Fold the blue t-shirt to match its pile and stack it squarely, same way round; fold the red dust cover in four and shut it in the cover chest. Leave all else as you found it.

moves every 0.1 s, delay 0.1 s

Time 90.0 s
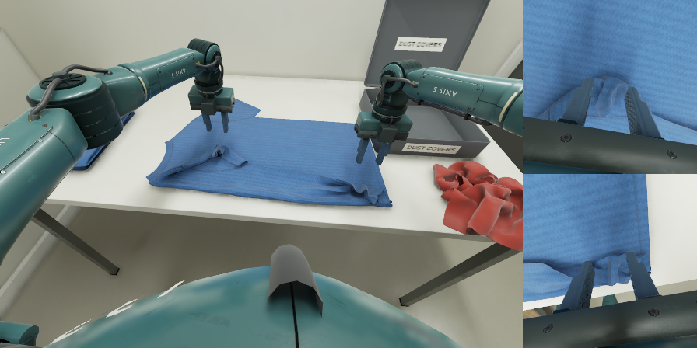C549 R572608361499599488599500490040e597540299 L469607392501600507599500489040e439545320 E506549

R499482510508500500500 L500485505505500499500
R499486507507500500500 L500489503504500500500
R499490505505500499500 L500492502503500500500
R499494503
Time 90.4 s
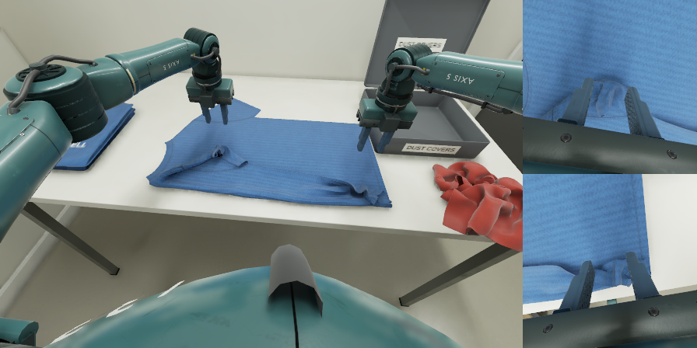C549 R572602365500600499599500490040e599534297 L469602394501599513599500489040e434543320 E506549

hold
R500500500 L500500500
hold
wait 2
R500501495500500500476 L500501496500500500474
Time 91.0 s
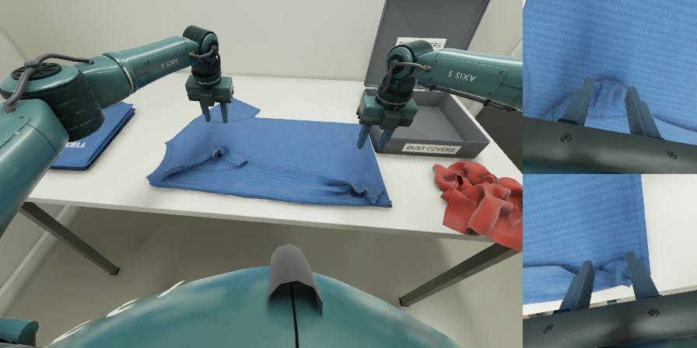C549 R572601366500600500599500489040e600533297 L469601394502599514599500489040e434542320 E506549

R500501489 L499501492
R499501482501500500500 L498502487
R498502477 L498503483
R498504472502500500500 L498505479
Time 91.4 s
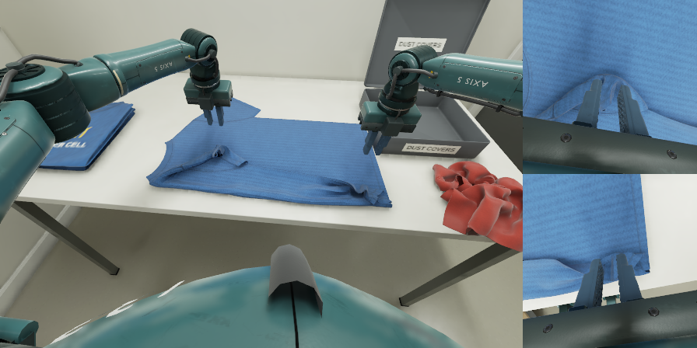C549 R571601360500600501599500489016e604533294 L469601390501599514599500489017e429542319 E506549

R498506468 L497506476499500500500
R499507465501499500500 L497508473
R498508464502499500500 L497510472
R498510465502500500500 L497511473e480501492
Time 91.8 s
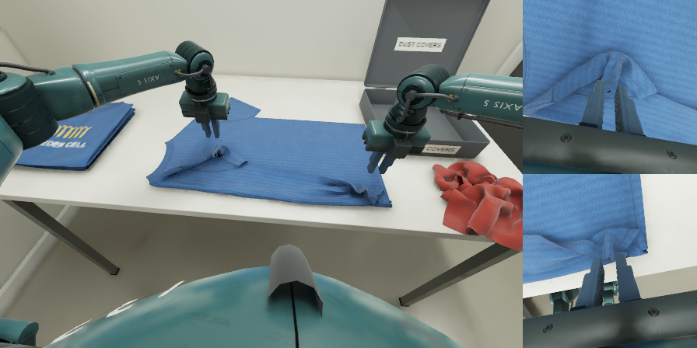C549 R571604345501600504600500490016e613532286 L468604379501599514599500490014e418543316 E506549

R498513469502500501500 L497512475e482500492
R498515476502500501500e510503488 L497514480500500500500
R498517481502500500500 L498517484501500500500
R498520484503500500500 L498521486502500499500
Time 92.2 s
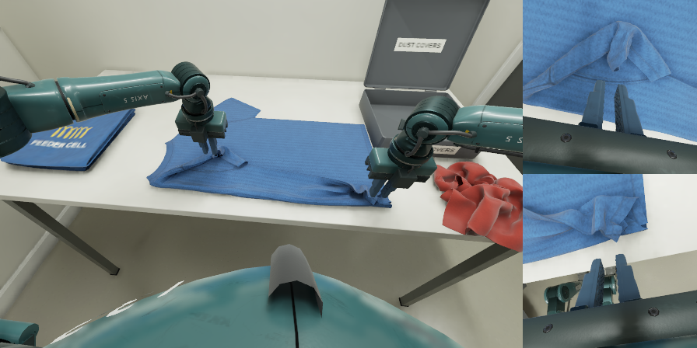C549 R570611333500600507599501490016e620534279 L466611369501599515599501490014e410544313 E506549

R499524486503500500500 L499524487502500499500
R499523490503500500500 L499523489503500500500
R499520493503500500500 L500520492503500500500
R499514498 L500515498502500500500
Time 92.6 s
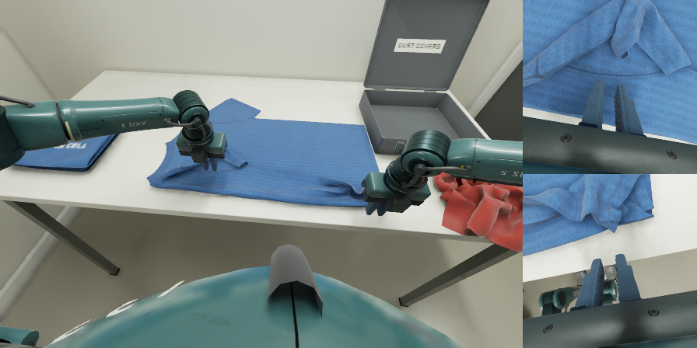C549 R569621328501599512599501490016e622538276 L466621364502598519599500490014e407548310 E506549

R500507504501500500500 L500509504503500500500
R501504513 L501506512
R502502520 L502503520502500499500
R502501522 L502501523503500499500
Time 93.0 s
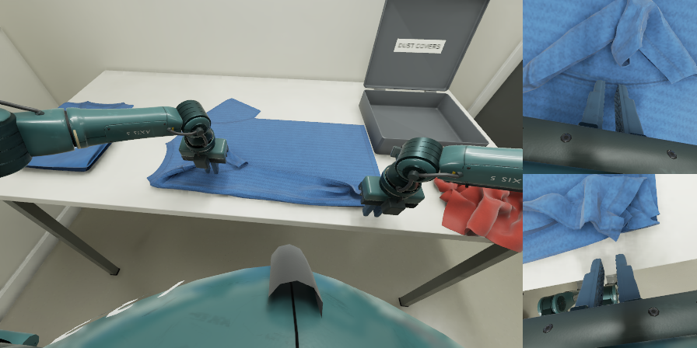C548 R570624331501599513599501490016e621540278 L466625367502598522600500490014e408550310 E506549

R503501521501500499500 L501500523503500500500
R503501520 L502500523503500500500
R503501520502500500500 L502500523503500500500
R503501520 L502500523503500500500
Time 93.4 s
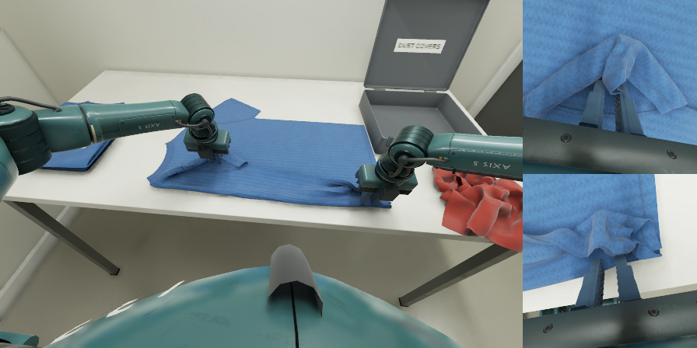C549 R571625340501599514599500490016e617541282 L467625377502597526600500490014e413551313 E506549

R502501519501500500500e493499508 L502499523503500500500
R503501518501500500500e492498509 L501500522503500500500
R503500519502500500500 L501500522503500499500
R503500519 L502499522503501499500
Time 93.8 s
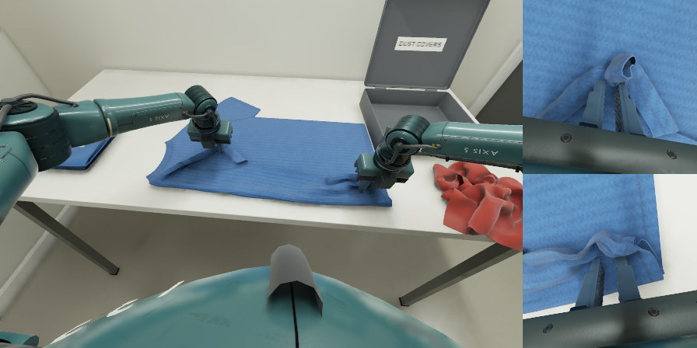C549 R572624349501599516599500490016e614540285 L468624387503595530600500490014e419552315 E506549

R503501519 L501500522504500500500
R503501519 L501500522504500500500
R502501519 L502500522504500500500
R503501519 L502500521504500500500
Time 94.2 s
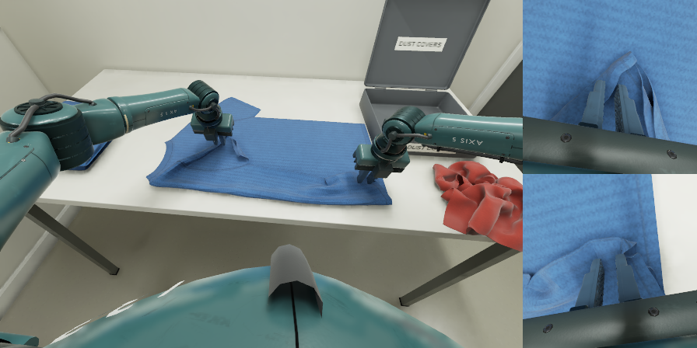C549 R573624357501598517599501490016e610541289 L468624397503594535599500490014e426553317 E506549

R503500518 L501500519504500500500
R502499516 L501499517504500500500
R501498514 L501497514504500500500
R501492513 L501492512
